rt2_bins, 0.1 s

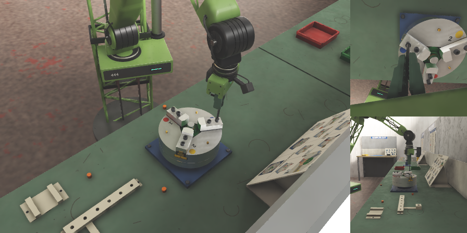R 783 205 189, 0 0 -100, 71 -70 0, 5. Base. Camera 1393 -103 838, -67 19 -72, 25 97 2

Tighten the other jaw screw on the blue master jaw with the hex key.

0 128 129 128 129 129 97 255 128 128 128
